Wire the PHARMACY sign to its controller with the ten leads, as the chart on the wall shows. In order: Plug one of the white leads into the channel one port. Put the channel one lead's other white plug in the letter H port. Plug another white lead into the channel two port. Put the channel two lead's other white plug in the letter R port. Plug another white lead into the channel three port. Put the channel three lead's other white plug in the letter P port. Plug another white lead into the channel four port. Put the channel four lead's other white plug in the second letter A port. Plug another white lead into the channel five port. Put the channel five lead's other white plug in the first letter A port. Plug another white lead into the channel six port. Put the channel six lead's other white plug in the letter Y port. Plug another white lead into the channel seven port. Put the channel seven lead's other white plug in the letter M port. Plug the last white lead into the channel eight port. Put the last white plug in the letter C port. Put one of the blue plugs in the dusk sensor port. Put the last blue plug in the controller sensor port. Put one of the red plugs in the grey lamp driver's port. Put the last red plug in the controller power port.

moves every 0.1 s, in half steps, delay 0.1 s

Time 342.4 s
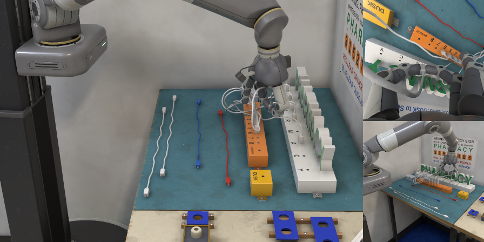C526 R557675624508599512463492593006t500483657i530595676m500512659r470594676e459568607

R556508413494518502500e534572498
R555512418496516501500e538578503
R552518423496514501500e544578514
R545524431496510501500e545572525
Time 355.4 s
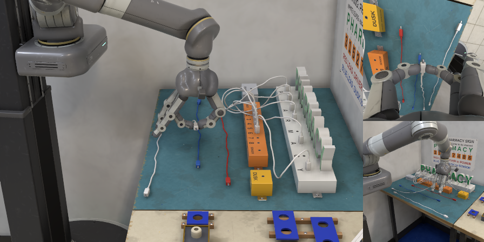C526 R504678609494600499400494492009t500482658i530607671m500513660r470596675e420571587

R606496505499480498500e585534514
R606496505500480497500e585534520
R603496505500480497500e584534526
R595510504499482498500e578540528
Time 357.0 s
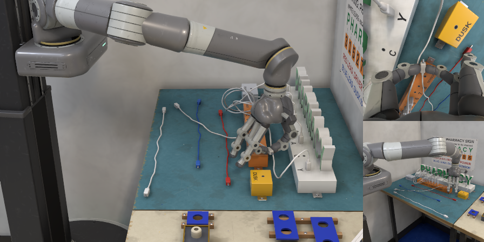C526 R553700611495600498406494466009t500482658i530603673m500513660r470595676e463601600

R503524500
R502526499
R500520497499500498500
R498520501495500497500
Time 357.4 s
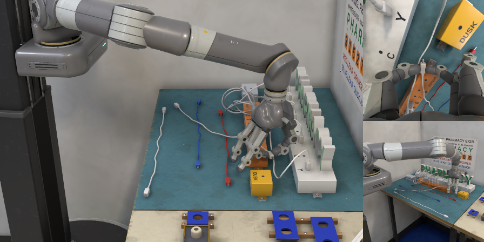C526 R553704611495600498406494466008t500482658i530603673m500513660r470595676e464604600

R498518504492500496500
R496514508490500497500
R496508508490500497500
R498502507495500497500
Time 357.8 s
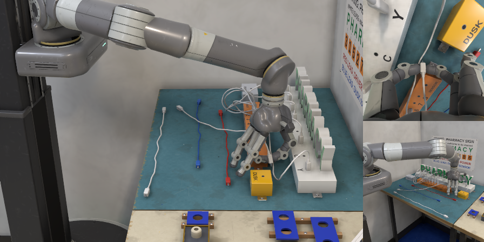C526 R553708611497600493406495467009t500482658i530603673m500513660r470595676e464604600

hold
hold
hold
hold
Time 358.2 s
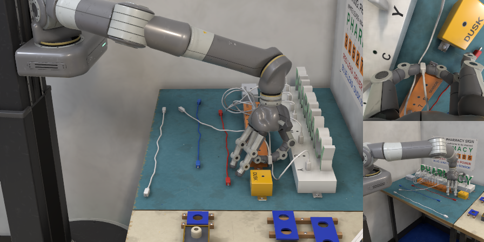C526 R553708612498600491406495467009t500481658i530603673m500513660r470595676e464603600

R502486493498500501500
R504468486t500508496i500508495m500488494r500505498
R504444489t500513492m500480488r500506497e492474496
R498428501503500500500t500517490i500506496m500475484r500503498e488464494
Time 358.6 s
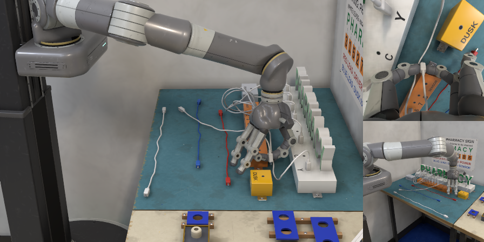C526 R553705610498599490406495467008t500482658i530604673m500513659r470596676e464601600

R486430531511496504500i500501499m500475484r500499500e489464496
R474444561520492510500r500497502e492478496
R468468579526490513500i500498501r500497502
R467488587531488514500i500496502
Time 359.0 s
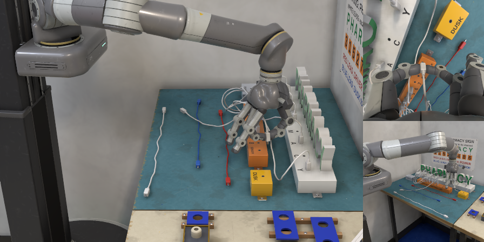C526 R551692615496600496407495465007t500483657i530609670m500512659r470598674e461594599

R481506589531488514500i500495503r500498501
R499518582526490513500i500495503e529542518
R510532558517494509500i500495503
R514536530
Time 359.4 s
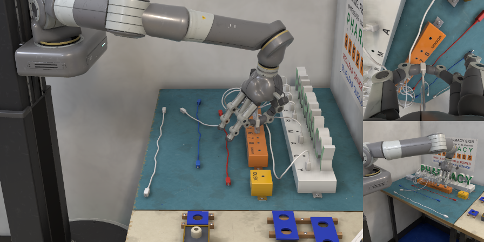C526 R546691636486597517411495455006t500483657i530604672m500512659r470596676e463598600

R507522509
hold
R500500500
hold
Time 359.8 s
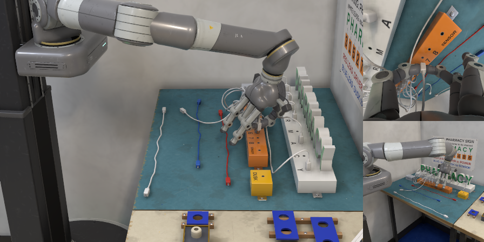C526 R548696640484597520411495454006t500483657i530601674m500512659r470595676e467603603

hold
R498506501492500496500
R498514501487500493500
R498516504488500494500
R500516503492500496500
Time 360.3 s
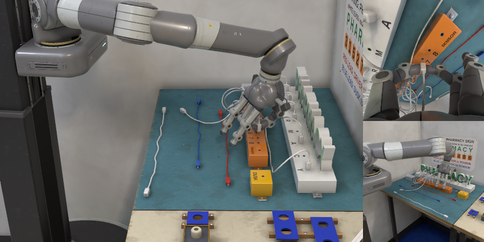C526 R548697640486598515411495454006t500483657i530600674m500512659r470595676e466602603

R500516500495500497500
R498514501497500500500
R500508500
R500504500
